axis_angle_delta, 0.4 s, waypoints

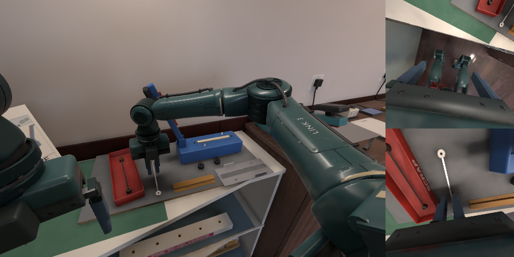R 523 -128 58, 1 1 -100, -17 -99 -1, 14. L 296 60 202, 0 0 -100, 0 -100 0, 110. Base. Camera 108 -44 450, 75 -42 -51, -49 -87 0

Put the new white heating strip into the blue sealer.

right position: 0.2 -0.3 -3.4; rotation: -0.61 0.34 -0.71 0.7
left position: 0.0 0.0 0.0
base: 0.0 0.0 0.0
